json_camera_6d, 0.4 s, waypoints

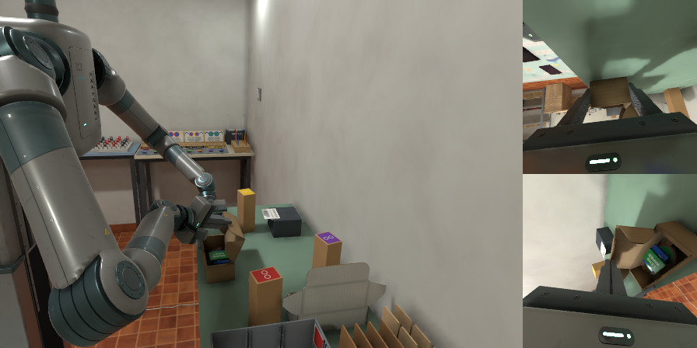R -109 151 999, 51 18 84, -52 84 14, 1. L -167 244 1124, 21 80 -57, 96 -6 27, 84. Base. Camera 619, 3 -95 -31
{"right": {"position": [-0.109, 0.151, 0.999], "rotation": [0.684, 0.507, -0.525, -0.518, 0.844, 0.141], "gripper": 0.001}, "left": {"position": [-0.167, 0.244, 1.124], "rotation": [-0.181, 0.602, 0.778, 0.961, -0.059, 0.269], "gripper": 0.084}, "base": [0.000, 0.000, 0.000]}

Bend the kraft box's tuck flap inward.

{"right": {"position": [-0.105, 0.172, 1.008], "rotation": [0.762, 0.296, -0.577, -0.161, 0.948, 0.274], "gripper": 0.000}, "left": {"position": [-0.168, 0.244, 1.124], "rotation": [-0.180, 0.601, 0.778, 0.961, -0.062, 0.270], "gripper": 0.080}, "base": [-0.001, -0.001, -0.001]}
